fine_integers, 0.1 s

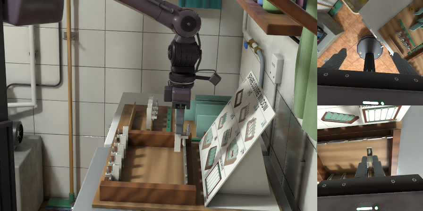R 131 -666 182, 0 1 -100, -71 -71 -1, 13. L 482 36 479, 0 0 -100, 0 -100 0, 110. Base. Camera -783 -1547 669, 65 69 -32, 73 -68 4
13100,-66607,18234,-28976,11956,-8,1311,48197,3599,47945,-31401,4,7,11000,0,0,0

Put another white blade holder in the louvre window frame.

10961,-70381,16141,-29038,11977,10,12,48185,3590,47855,-31397,8,41,11000,7,1,1
